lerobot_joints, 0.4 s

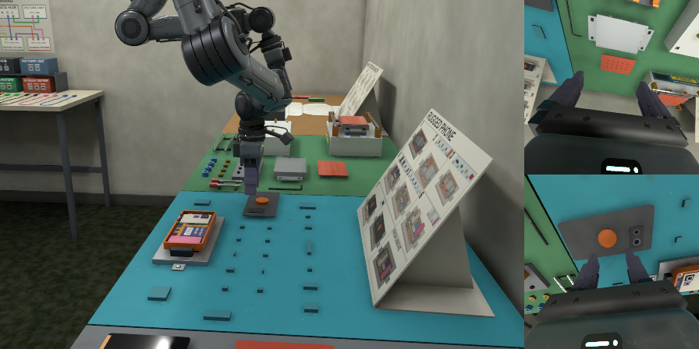R joints 22 20 -82 90 -59 -60 -42, 203 -34 54, -1 0 -100, -2 -100 0, 48. L joints -41 -3 3 139 -8 -79 3, 276 249 257, 34 0 -94, 0 100 0, 94. Torso joints 743. Base. Camera 311 -1169 458, -7 95 -31, 100 8 1
{"right_j1.pos": 22.3, "right_j2.pos": 19.9, "right_j3.pos": -81.7, "right_j4.pos": 89.6, "right_j5.pos": -59.0, "right_j6.pos": -59.8, "right_j7.pos": -42.2, "right_grip.pos": 51, "left_j1.pos": -40.6, "left_j2.pos": -2.7, "left_j3.pos": 3.3, "left_j4.pos": 139.4, "left_j5.pos": -7.7, "left_j6.pos": -78.6, "left_j7.pos": 3.3, "left_grip.pos": 100, "t1.pos": 743.4, "forward.pos": 0.0, "left.pos": 0.0, "turn_left.pos": 0.0}

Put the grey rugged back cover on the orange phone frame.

{"right_j1.pos": 22.4, "right_j2.pos": 19.5, "right_j3.pos": -81.4, "right_j4.pos": 89.2, "right_j5.pos": -59.1, "right_j6.pos": -59.7, "right_j7.pos": -42.0, "right_grip.pos": 51, "left_j1.pos": -40.5, "left_j2.pos": -3.2, "left_j3.pos": 3.5, "left_j4.pos": 139.4, "left_j5.pos": -7.8, "left_j6.pos": -78.6, "left_j7.pos": 3.0, "left_grip.pos": 100, "t1.pos": 743.4, "forward.pos": 0.0, "left.pos": -0.1, "turn_left.pos": 0.0}
